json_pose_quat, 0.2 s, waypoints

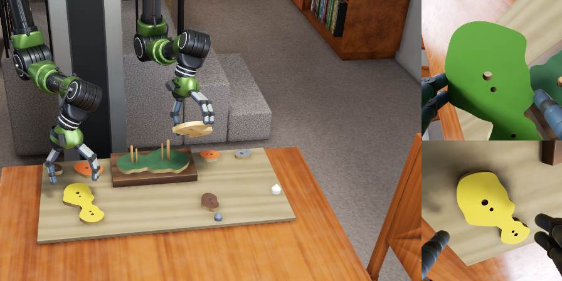R 561 -55 88, 33 11 -94, 17 97 18, 101, tips 0 -60 145, 12 59 146, -12 59 146. L 474 290 181, 67 13 -73, -50 -65 -57, 98, tips 0 58 146, 12 -57 147, -12 -57 147. Camera 1977 28 1096, -83 17 -54, 18 98 4
{"right": {"position": [0.561, -0.055, 0.088], "rotation": [0.162, 0.101, 0.979, 0.075], "gripper": 0.101, "thumb": [0.000, -0.060, 0.145], "index": [0.012, 0.059, 0.146], "middle": [-0.012, 0.059, 0.146]}, "left": {"position": [0.474, 0.290, 0.181], "rotation": [0.203, -0.856, 0.363, -0.307], "gripper": 0.098, "thumb": [0.000, 0.058, 0.146], "index": [0.012, -0.057, 0.147], "middle": [-0.012, -0.057, 0.147]}}

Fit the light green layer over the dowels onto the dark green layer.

{"right": {"position": [0.560, -0.055, 0.088], "thumb": [0.000, -0.060, 0.146], "index": [0.012, 0.058, 0.147], "middle": [-0.012, 0.058, 0.147]}, "left": {"position": [0.469, 0.273, 0.190], "rotation": [0.115, -0.921, 0.206, -0.309], "gripper": 0.083, "thumb": [0.000, 0.040, 0.147], "index": [0.012, -0.043, 0.148], "middle": [-0.012, -0.042, 0.148]}}
